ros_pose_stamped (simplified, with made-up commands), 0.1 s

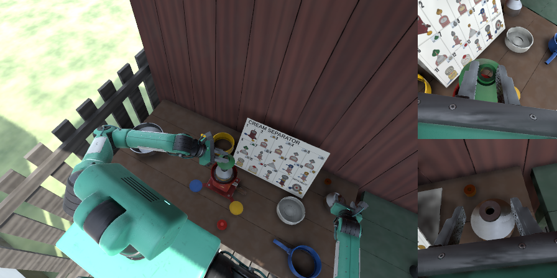R 661 -545 138, 82 1 -57, 1 -100 -1, 65. L 503 5 313, 43 -70 -57, -85 -52 -1, 25. Base. Camera 66 -189 1227, 45 28 -85, 51 -86 -2
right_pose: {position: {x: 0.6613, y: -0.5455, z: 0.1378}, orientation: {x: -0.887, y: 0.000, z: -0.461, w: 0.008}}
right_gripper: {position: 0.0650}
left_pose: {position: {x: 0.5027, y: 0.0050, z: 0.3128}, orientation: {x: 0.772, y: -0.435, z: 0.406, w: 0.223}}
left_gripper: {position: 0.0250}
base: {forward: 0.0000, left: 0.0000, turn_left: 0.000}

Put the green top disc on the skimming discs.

right_pose: {position: {x: 0.6615, y: -0.5460, z: 0.1379}, orientation: {x: -0.887, y: -0.001, z: -0.461, w: 0.007}}
left_pose: {position: {x: 0.5016, y: 0.0045, z: 0.2999}, orientation: {x: 0.772, y: -0.436, z: 0.406, w: 0.223}}
left_gripper: {position: 0.0010}
base: {forward: 0.0000, left: -0.0002, turn_left: 0.000}
